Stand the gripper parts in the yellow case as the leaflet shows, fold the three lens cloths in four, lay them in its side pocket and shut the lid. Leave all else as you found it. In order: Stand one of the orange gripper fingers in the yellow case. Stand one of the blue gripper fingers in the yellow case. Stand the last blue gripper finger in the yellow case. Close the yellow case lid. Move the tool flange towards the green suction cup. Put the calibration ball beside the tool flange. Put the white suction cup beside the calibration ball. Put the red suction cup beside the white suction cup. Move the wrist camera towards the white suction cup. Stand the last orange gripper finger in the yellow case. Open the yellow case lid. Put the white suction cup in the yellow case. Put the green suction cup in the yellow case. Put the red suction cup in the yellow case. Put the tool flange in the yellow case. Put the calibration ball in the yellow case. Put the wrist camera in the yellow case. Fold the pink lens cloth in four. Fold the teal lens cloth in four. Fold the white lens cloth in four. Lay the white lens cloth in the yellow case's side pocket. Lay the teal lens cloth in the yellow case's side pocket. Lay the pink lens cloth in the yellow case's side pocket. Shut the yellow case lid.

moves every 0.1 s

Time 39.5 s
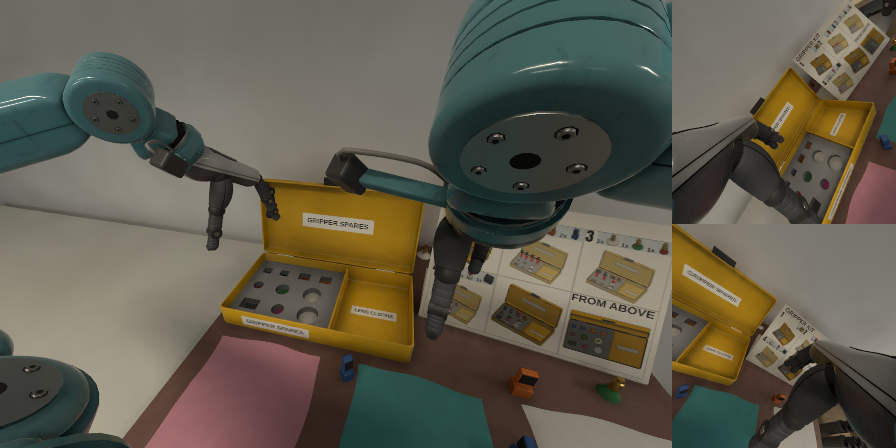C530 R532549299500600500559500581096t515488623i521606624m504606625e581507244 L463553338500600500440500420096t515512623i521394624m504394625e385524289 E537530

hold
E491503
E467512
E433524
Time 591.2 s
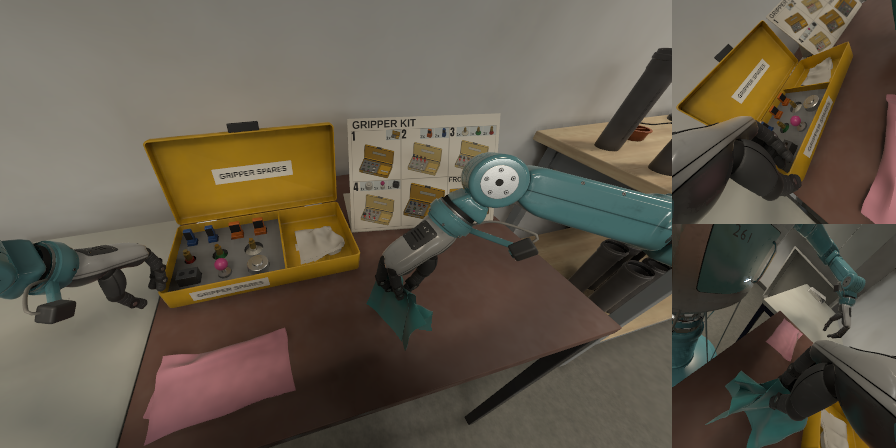C541 R527591311499600500404499474000t514534624i521548625m504549625e614551291 L418595312500600500475500403021t515471624i521435626m504436625e370539229 E486541

R500495501
hold
hold
hold
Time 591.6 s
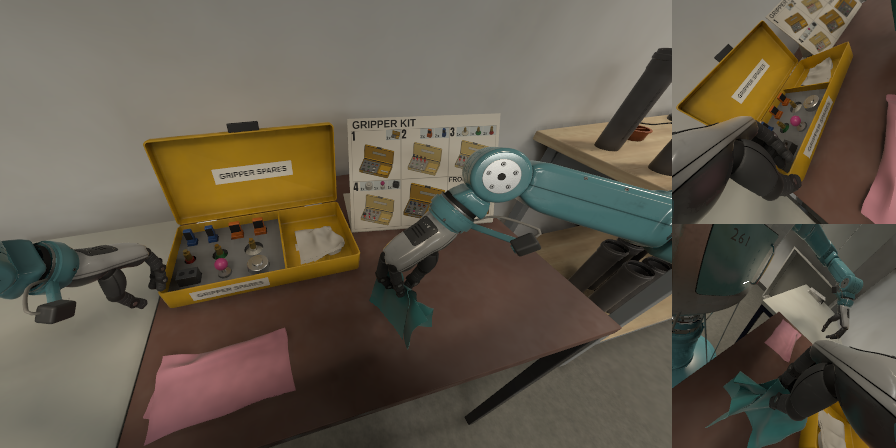C541 R527590311499600499404499474000t514534624i521548625m504549625e614551292 L418595312500600500475500403021t515471624i521435626m504436625e370540229 E486541

hold
hold
R500501500
hold
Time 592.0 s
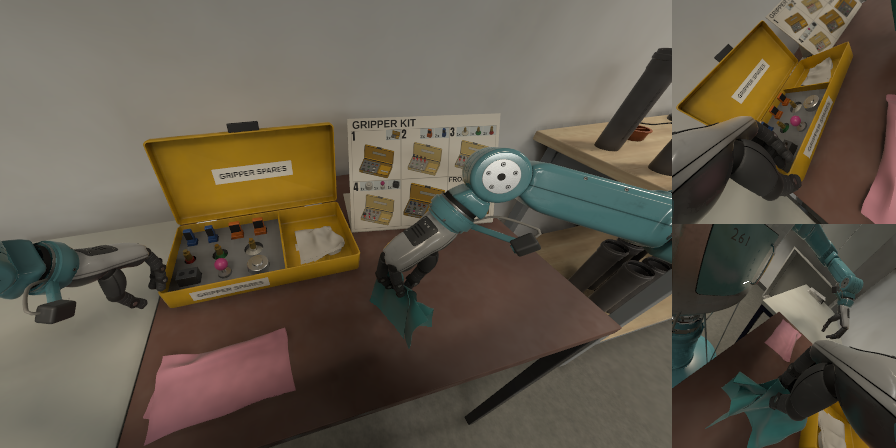C541 R527590311499600499404499474000t514534624i521548625m504549625e614551292 L418595312500600500475500403021t515471624i521435626m504436625e370539229 E486541

hold
hold
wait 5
R497499501500504500500
R494498503500508500500
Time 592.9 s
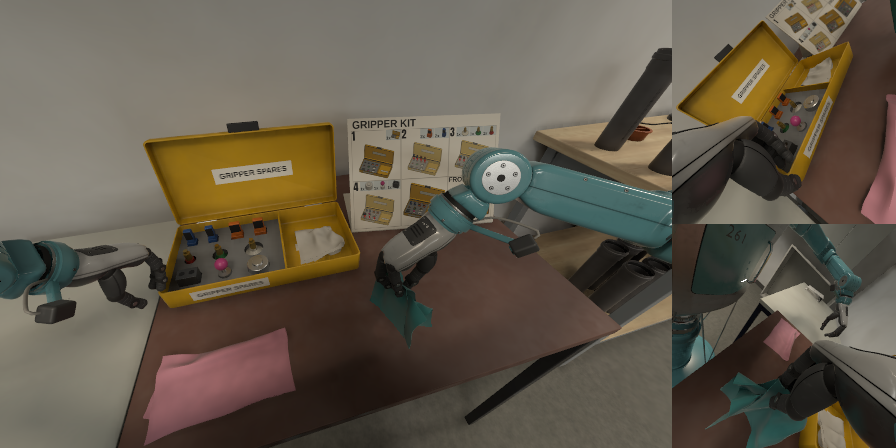C541 R526590312500600499403499478000t514534624i521548625m504549625e614551292 L418596312500600500475500403021t515471624i521435626m504436625e370540229 E486541

R492497504500512500500t506537482
R491497505500515500500e500495501
R490497505500517500500
R489496505501517500500
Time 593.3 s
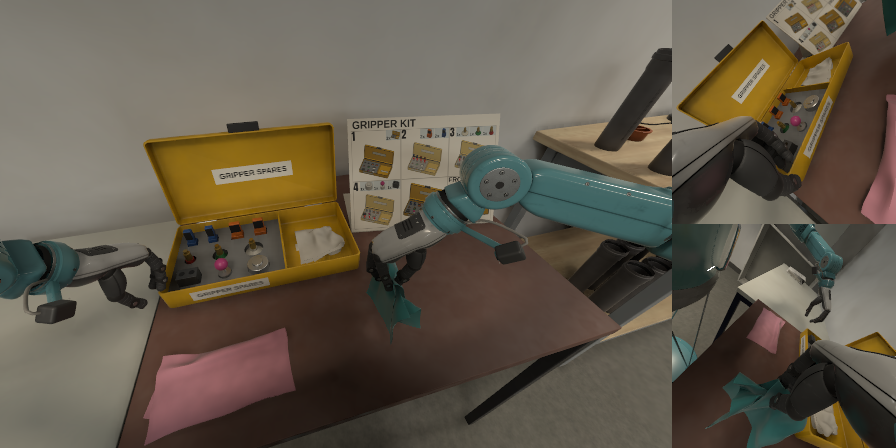C541 R522589314500600499400500500000t514534624i521548625m504549625e613549293 L418596312500600500475500403021t515471624i521435626m504436625e370540229 E486541

R489496505501517500500
R489496506500517501500
R490497506500517501500
R490497505500516500500
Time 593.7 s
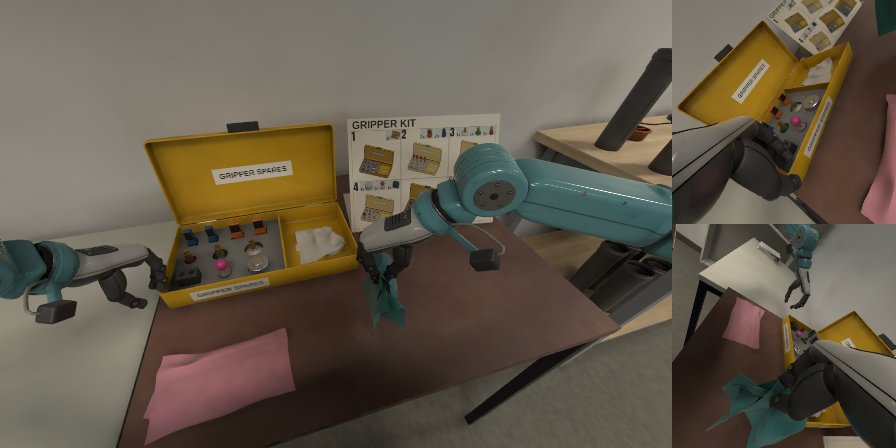C541 R518587316499600500403499524000t513534624i521548625m504549625e611549294 L418596312500600500475500403021t515471624i521435626m504436625e370540229 E486541

R489497505500516499500
R489498506500517499500
R489499506500517500500
R490499506500517500500
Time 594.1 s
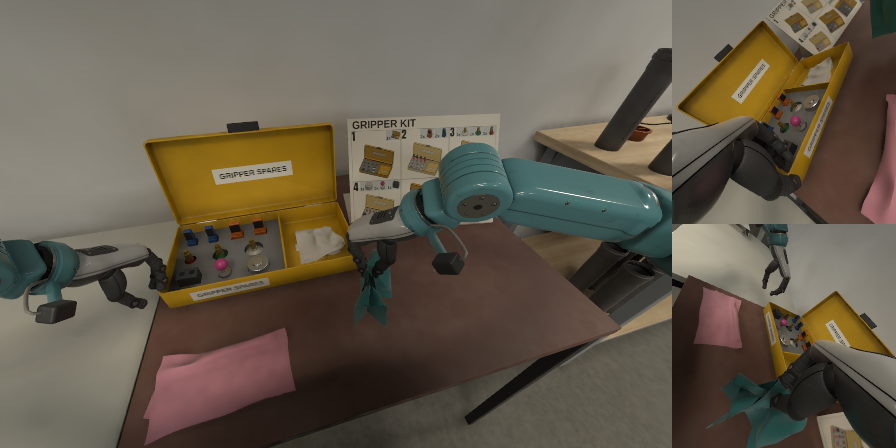C541 R513587319500600500412500547000t513534624i521548625m504550625e607550299 L418596312500600500475500403021t515471624i521435626m504436625e370540229 E486541

R489500506499516499500
R489501506499516499500e484499512
R489502507499517499500
R489502507499517499500
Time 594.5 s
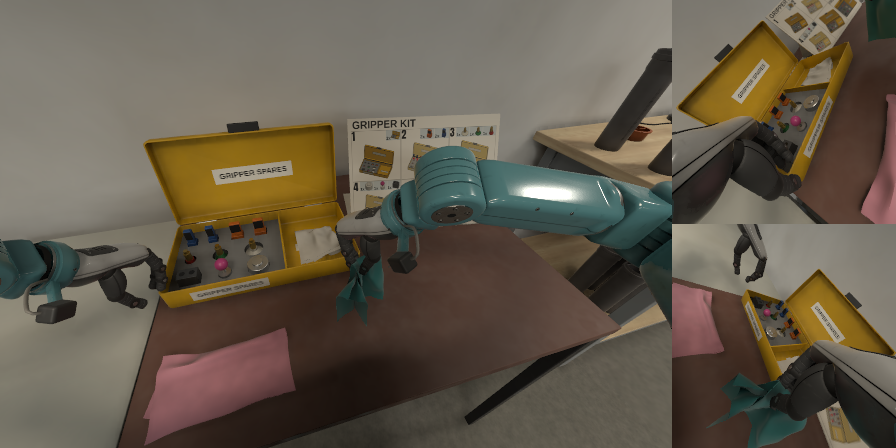C541 R508587322501600498426502567000t513534624i521548625m504550625e600550304 L418596312500600500475500403021t515471624i521435626m504436625e370540230 E486541

R489503507499516499500
R489503507499516499500
R488503507499516499500
R488504507499517499500
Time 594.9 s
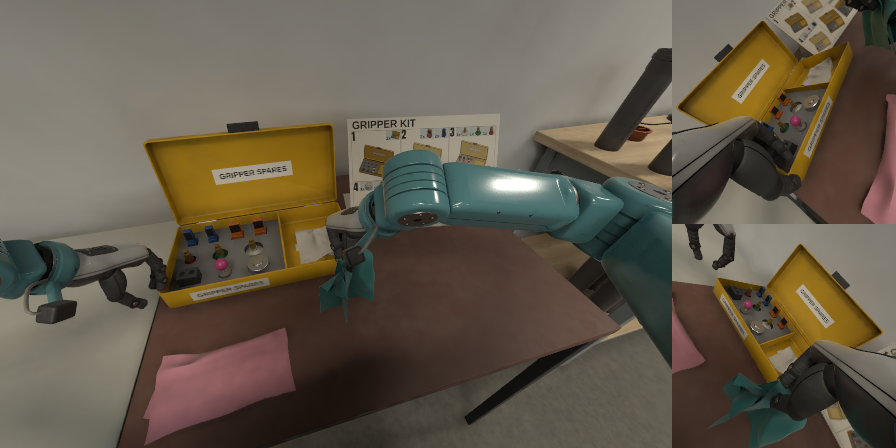C541 R503589324502600495444505583000t513534624i521548625m504550625e590551308 L418596312500600500475500403021t515471624i521435626m504436625e370540230 E486541

R489504507499517499500
R489503507499516499500
R490503506499515498500
R491503505499513498500
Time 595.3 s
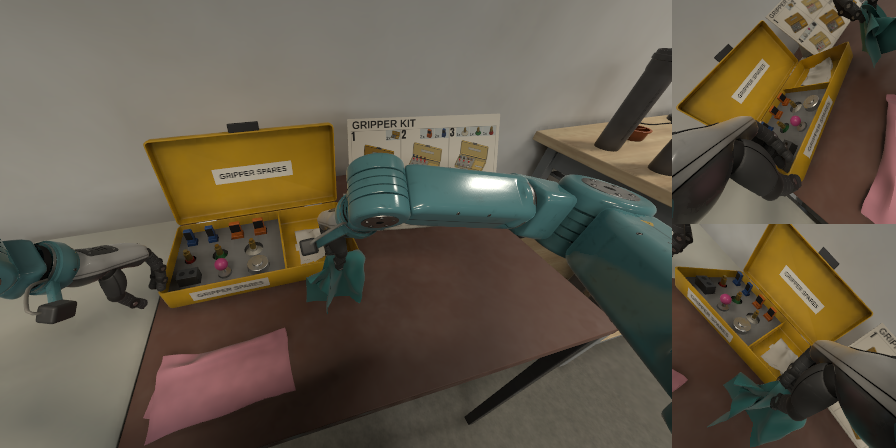C541 R499590327502600493465508594000t512534624i521547625m504550625e580552312 L418596312500600500475500403021t515471624i521435626m504436625e370540229 E486541

R493502505499510499500e485498505
R495502503500507500500e490497503
R497501502500504500500
hold
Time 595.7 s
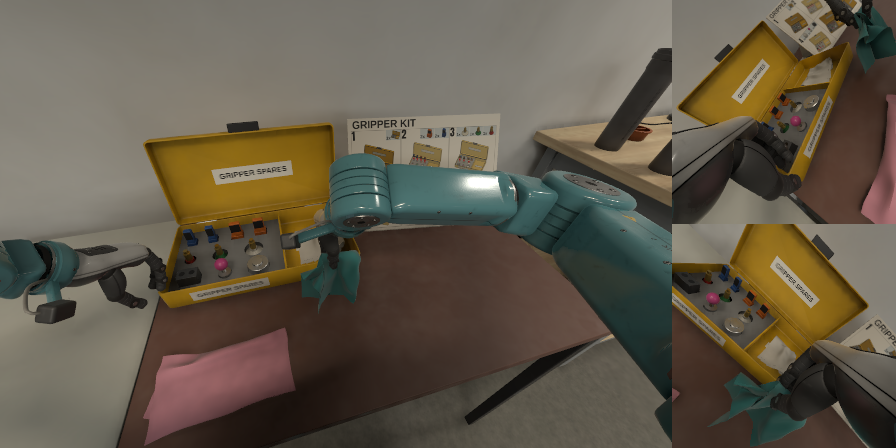C541 R497591328502600492474508596000t512534624i521547625m504550625e575552313 L418596312500600500475500403021t515471624i521435626m504436625e370539229 E486541

hold
hold
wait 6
R500502503499501500500e499504502 Le499504500
R500505507498501499500
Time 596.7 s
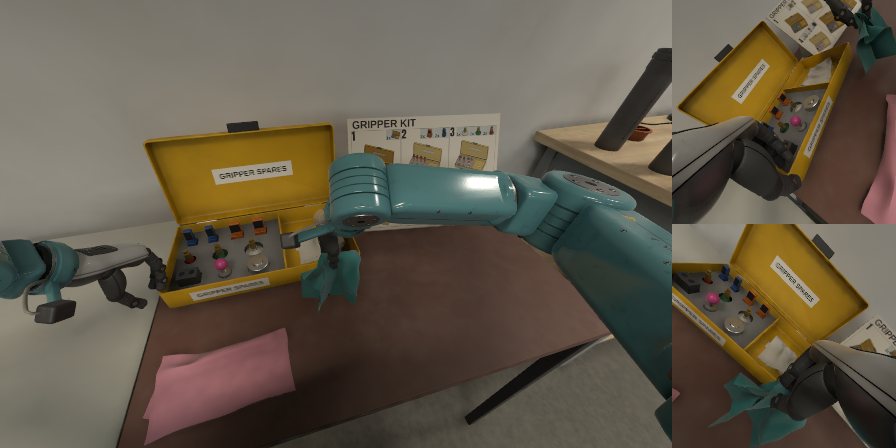C541 R497590329502600492474509596000t512534624i521547625m504550625e575551313 L418595312500600500475500403021t515471624i521435626m504436625e370539229 E486541

R499507510496500499500
R499507512496500499500
R499509512496500499500
R498509514497500499500
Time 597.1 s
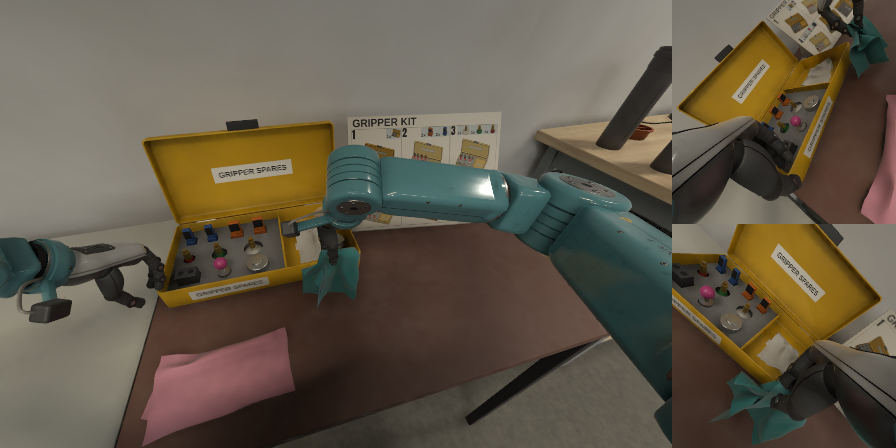C541 R497593333504599486475515596000t512534624i521547625m504550625e574552313 L418594312500600500475500403021t515471624i521435626m504436625e370539229 E486541

R497508514497500499500
R497507514497500500500
R497507513498500500500
R497507514498501500500
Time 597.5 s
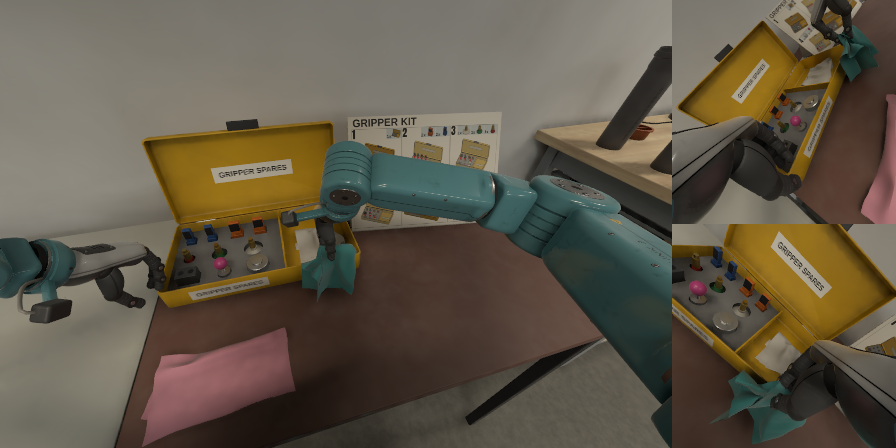C541 R496596338505598481475519595000t512534624i521547625m504550625e572553313 L418594312500600500475500403021t515471624i521435626m504436625e370539229 E486541

R496507514498500499500
R496507514498500499500
R497507513498500499500
R497507513498500500500
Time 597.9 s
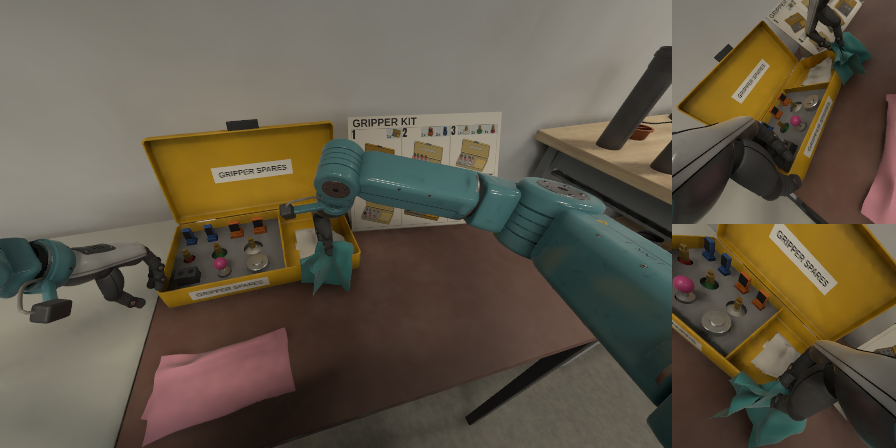C541 R494599344506597478476523594000t512534624i521547625m504550625e569554314 L418594312500600500475500403021t515471624i521435626m504436625e370539229 E486541

R496507513498500500500
R497508513498500500500
R497509513498500500500
R497509513
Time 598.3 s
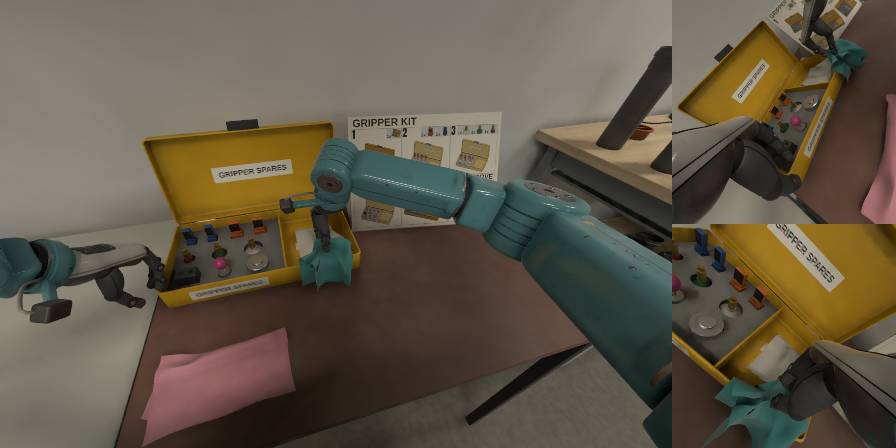C541 R493602350506596474475526593000t512534624i521547625m504550625e565555314 L418594312500600500475500403021t515471624i521435626m504436625e370539229 E486541

R497509512499500499500
R497510511
R497511511
R497510511
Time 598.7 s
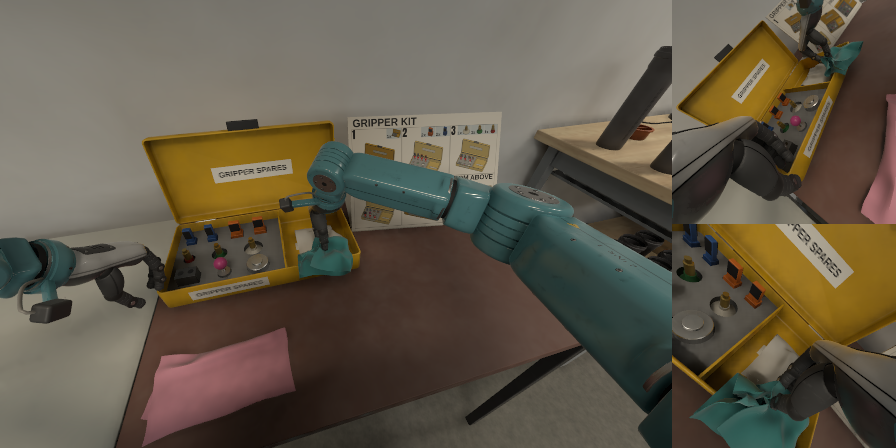C541 R492607354507596473476528593000t512534624i521547625m504550625e561556314 L418594312500600500475500403021t515471624i521435626m504436625e370539229 E486541

R497509512
R497508513
R497506513502500501500
R497505513
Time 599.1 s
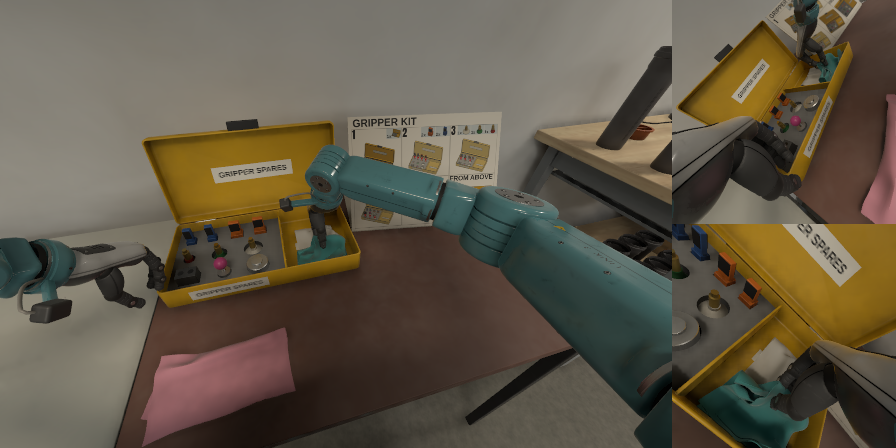C541 R490610360507596474475527593000t512534624i521547625m504550625e557557314 L418594312500600500475500403021t515471624i521435626m504436625e370539229 E486541

R496503514503500501500
R496502515503500501500
R496501515503501501500
R496500514503500501500e492495501
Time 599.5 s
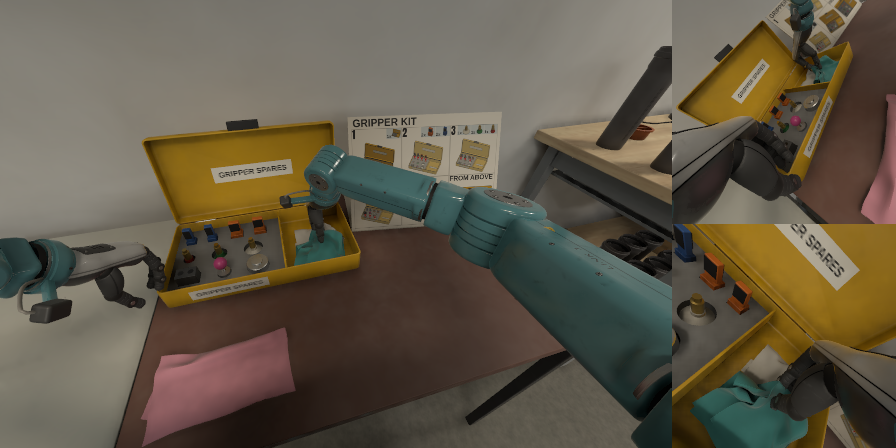C541 R488611366506597477475523594000t512534624i521547625m504550625e553557313 L418594312500600500475500403021t515471624i521435626m504436625e370539229 E486541

R497500514504500501500
R497499514504500501500
R497500513503500500500
R497500512503500500500
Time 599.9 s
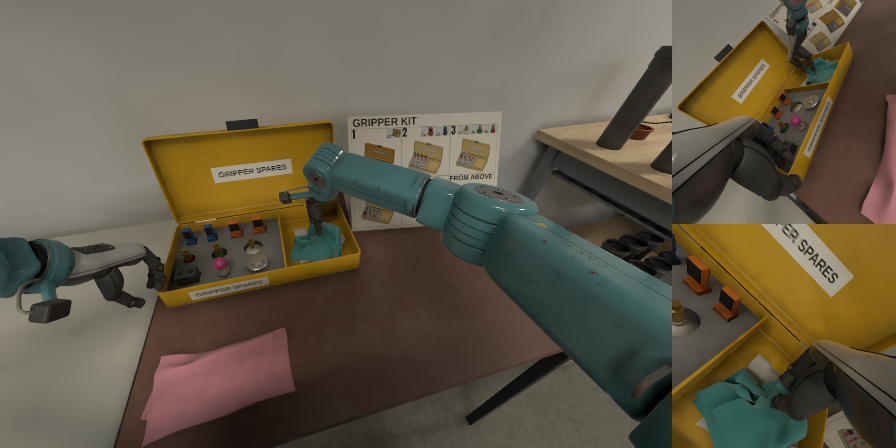C541 R487611372505598482475519595000t512534624i521547625m504550625e550556313 L418594312500600500475500403021t515471624i521435626m504436625e370539229 E486541

R497500509
R498500507502500501500
hold
hold
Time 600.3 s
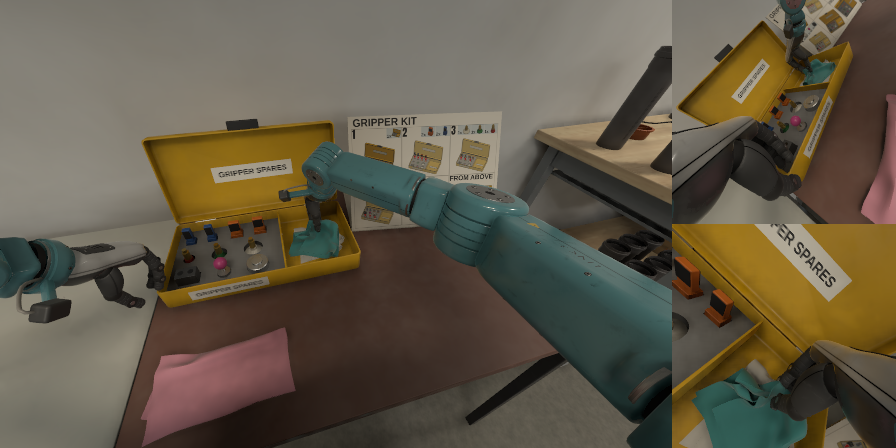C541 R486611375504599485475516595000t512534624i521547625m504550625e547556313 L418594312500600500475500403021t515471624i521435626m504436625e370539229 E486541

R500500500
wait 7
R500501501
R500501502
R499502503501500500500
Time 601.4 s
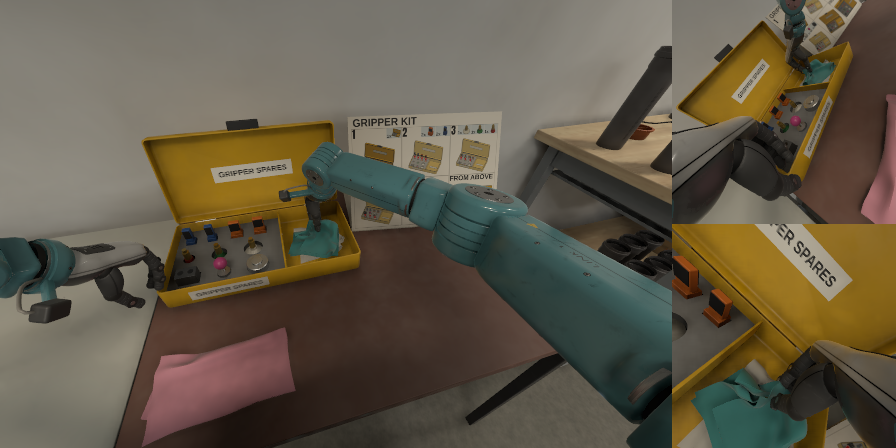C541 R486611376504599485475516596000t512534624i521547625m504550625e547556313 L418594312500600500475500403021t515471624i521435626m504436625e370539229 E486541

R499502503
R499502503501500500500
R499501503
hold
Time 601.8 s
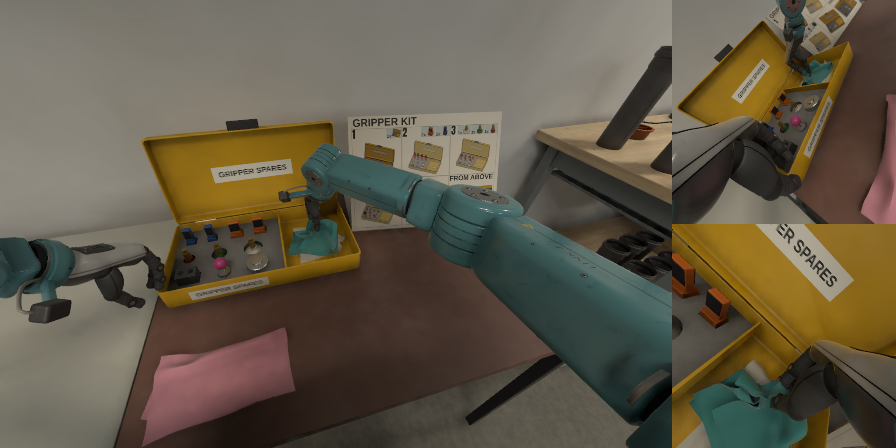C541 R486612377504599486475515596000t512534624i521547625m504550625e546556313 L418594312500600500475500403021t515471624i521435626m504436625e370539229 E486541

hold
R500500500
hold
Rt507536483i497478488
Rt506527489i498487493m501495496
Rt504508497i500508501m500508499
R500499500t503493500i500518501m500516500
R500498500t502489501i499517500m500516501
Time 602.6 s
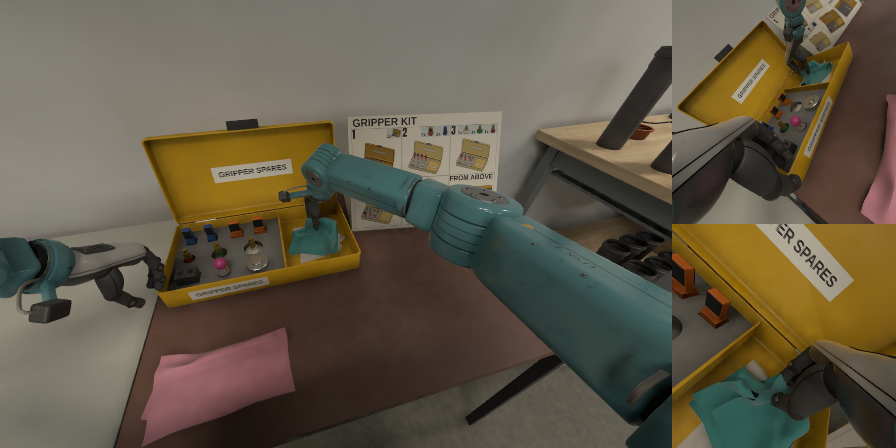C541 R486612377504599486475514596004t515537623i522556625m504558624e546556313 L418594312500600500475500403021t515471624i521435626m504436625e370539229 E486541

R500498500501500501500i499514500
R500498500t500495501i499506500m500504501
Rt500499500i500501500
R500499500m500499500
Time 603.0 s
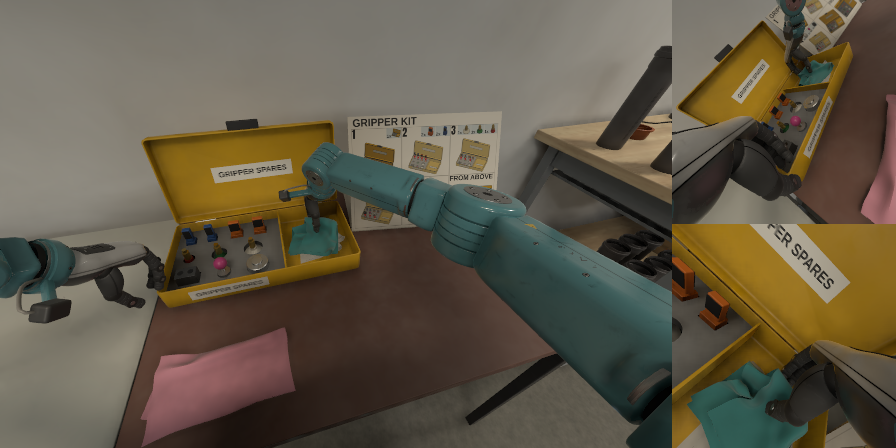C541 R486611377503599487475513596026t515526624i521568625m504568626e547556313 L418594312500600500475500403021t515471624i521435626m504436625e370539229 E486541

hold
R500499500
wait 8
R500498500
R500495500
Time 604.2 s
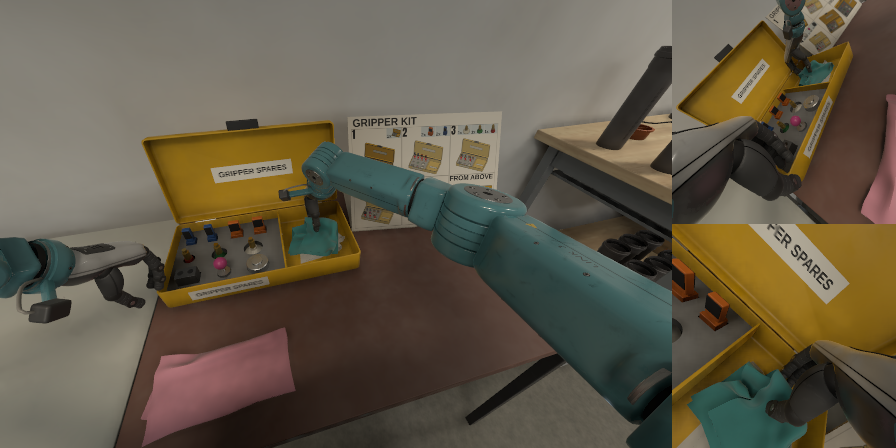C541 R485611377503599487475513596026t515526624i521567625m504567626e547556313 L418594312500600500475500403021t515471624i521435626m504436625e370539229 E486541

R500492501
R499490501501500500500
R500490500
R501490499502500500500
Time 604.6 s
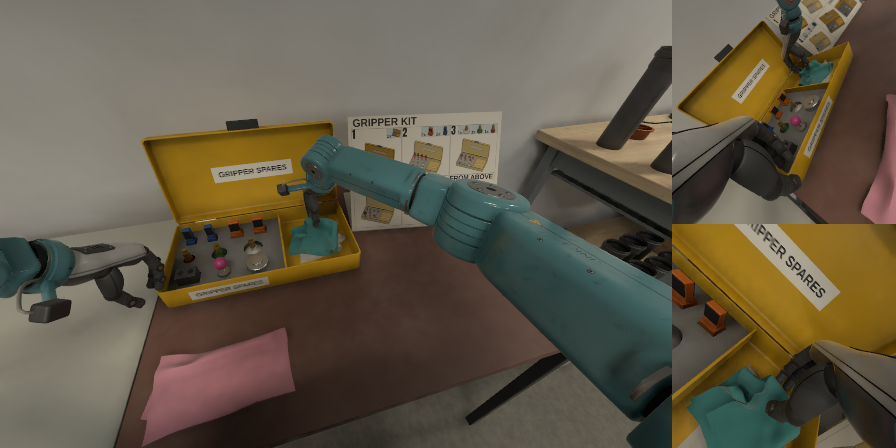C541 R485607377503599488475513596026t515526624i521567625m504567626e547554313 L418594312500600500475500403021t515471624i521435626m504436625e370539229 E486541

R502490498503501500500
R502491497503500500500t500503500i500497500m500497500
R503492497503500501500t500505500i500495500m500494500
R502493496503500501500i500495500
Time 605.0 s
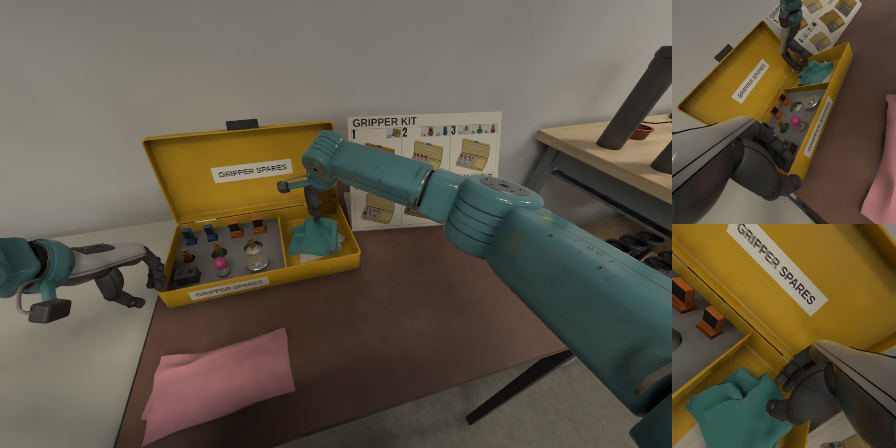C541 R486603376502600493475508596020t515529624i521565625m504564626e552553314 L418594312500600500475500403021t515471624i521435626m504436625e370539229 E486541

R502495497t500504500i500496500m500496500
R501496498501500500500t500504499i500497499m500498499
Rt501511497i499493498m500495498
Rt500501500i500499500m500499500
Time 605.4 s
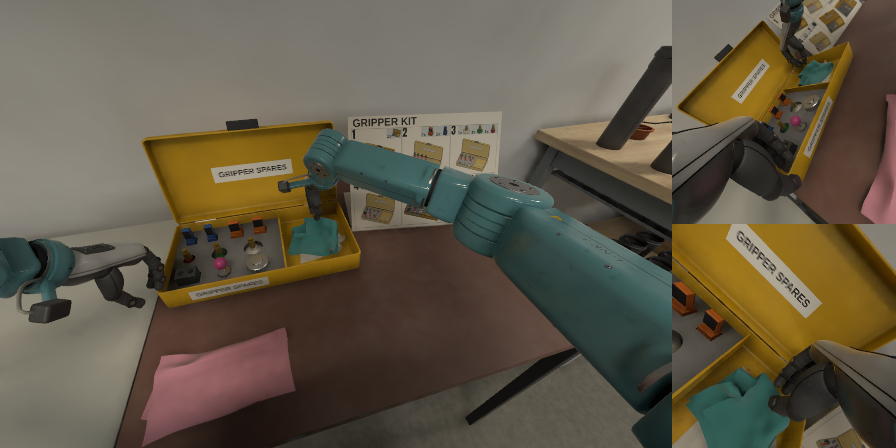C541 R487601376502600495475506597008t516535623i521559624m504559625e554553314 L418594312500600500475500403021t515471624i521435626m504436625e370539229 E486541

Rt500505498i500497499m500498499
Rt499496502i500503501m500502501
hold
hold
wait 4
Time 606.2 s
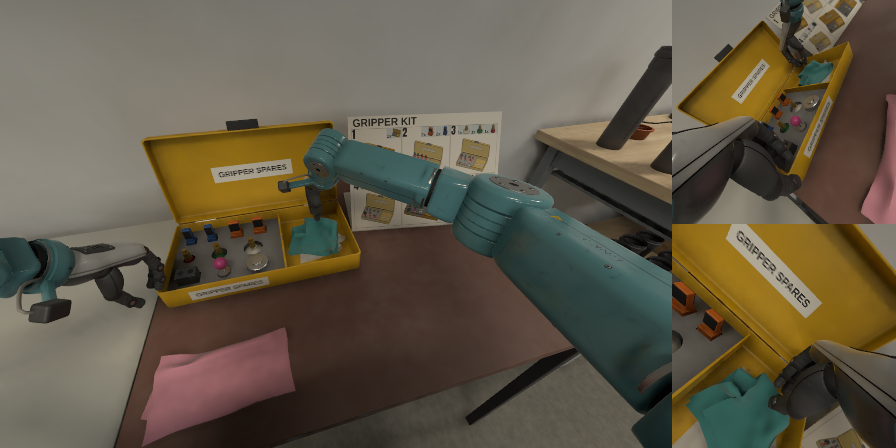C541 R487601376502600494475506597011t515534625i521560625m504560625e554553314 L418594312500600500475500403021t515471624i521435626m504436625e370539229 E486541

R501502499502500501500
R501504499503500501500
R501506499503500501500
R501506500503500501500
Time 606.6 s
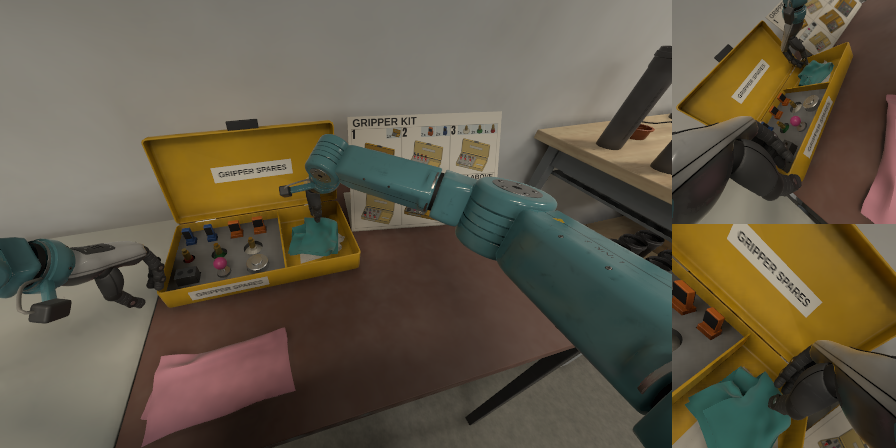C541 R487602375501600498475502597011t515534625i521560625m504560625e556554314 L418594312500600500475500403021t515471624i521435626m504436625e370539229 E486541

R501506500504500501500
R501506500504500501500
R501506499503499501500
R501506500503500501500
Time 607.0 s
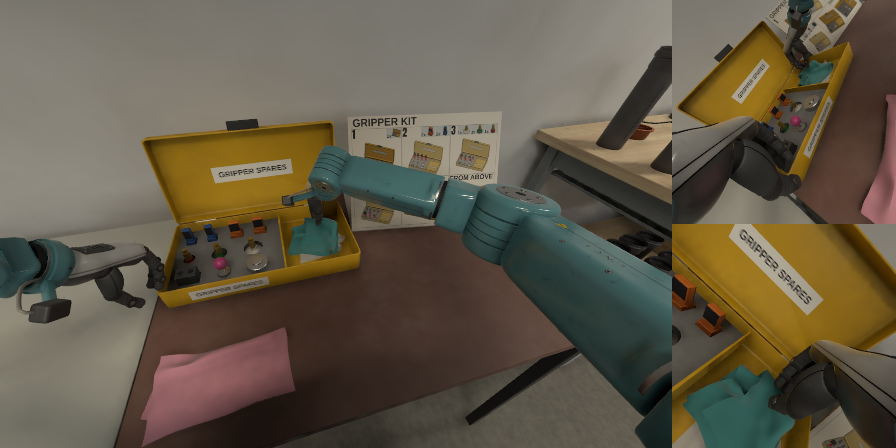C541 R487605375499600503474497597011t515534625i521560625m504560625e558557314 L418594312500600500475500403021t515471624i521435626m504436625e370539229 E486541

R500506501503500501500e503500500
R499506501e501500500
R500505501
R499505501501500500500
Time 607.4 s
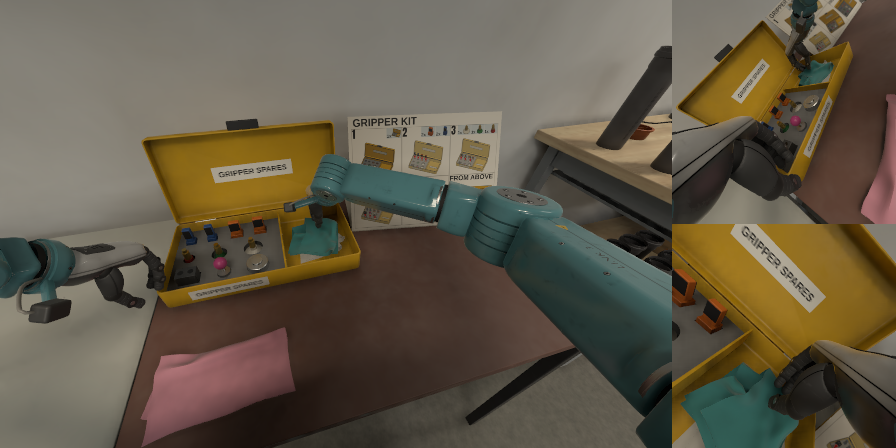C541 R487607376498600506474494597011t515534625i521560625m504560625e559557314 L418594312500600500475500403021t515471624i521435626m504436625e370539229 E486541

R499505501
R499506500
R499506501
R499506501
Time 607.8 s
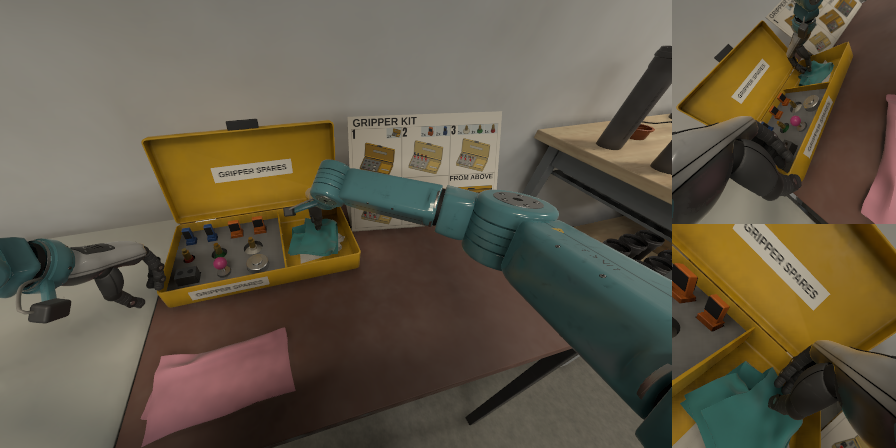C541 R487610376498600507475493596011t515534625i521560625m504560625e558558313 L418594312500600500475500403021t515471624i521435626m504436625e370539229 E486541

R499506501501500501500
R499505501
R500505501
R499506501501500500500
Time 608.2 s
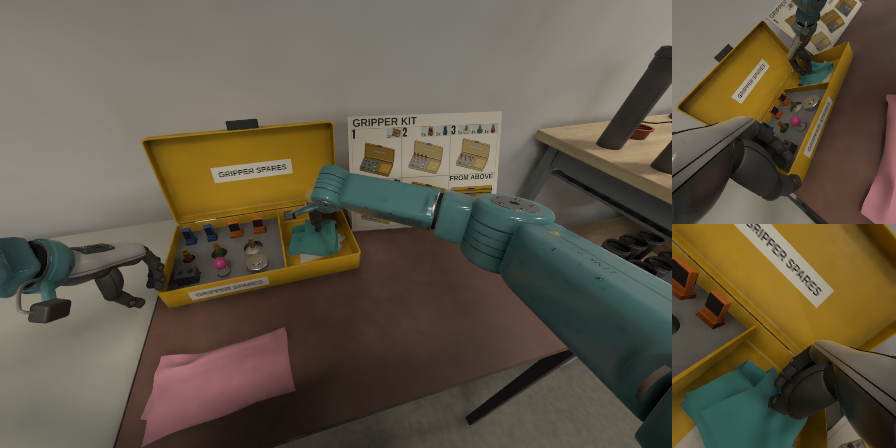C541 R487612377498600507475492596011t515534625i521560625m504560625e558560313 L418594312500600500475500403021t515471624i521435626m504436625e370539229 E486541

R499506501
R499506501
R499506501
R499506501
